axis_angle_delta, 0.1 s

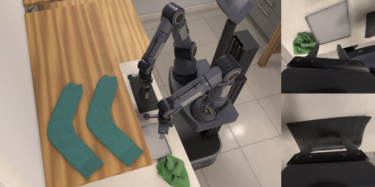R 353 -92 35, 0 0 -100, -3 -100 0, 94. L 374 257 151, 0 0 -100, -39 -92 0, 60. Base. Camera 724 866 1466, -20 -54 -82, -95 30 3

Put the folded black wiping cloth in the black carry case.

right position: 0.0 0.2 -0.5; rotation: 0.00 0.09 1.00 0.6
left position: 0.2 0.9 0.2; rotation: -0.07 0.01 1.00 2.5
